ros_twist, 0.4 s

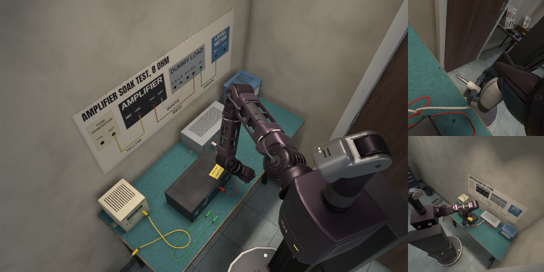R 44 -381 138, -10 -25 -96, -80 59 -7, 3, tips 16 28 90, 15 49 91, 5 38 53, -8 36 47, -18 35 42. Base. Camera 423 173 1234, -20 -59 -78, -94 34 -2

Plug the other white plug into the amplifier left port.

twist: {linear: {x: 0.008, y: 0.015, z: -0.047}, angular: {x: -0.13, y: -0.36, z: 0.84}}
gripper: {position: 0.000}
thumb: {thumb_x: 0.000, thumb_y: 0.000, thumb_z: 0.000}
index: {index_x: 0.000, index_y: 0.000, index_z: 0.000}
middle: {middle_x: 0.000, middle_y: 0.000, middle_z: 0.000}
ring: {ring_x: 0.000, ring_y: 0.000, ring_z: 0.000}
little: {little_x: 0.000, little_y: 0.000, little_z: 0.000}
cmd_vel: {linear: {x: 0.000, y: 0.000}, angular: {z: 0.000}}
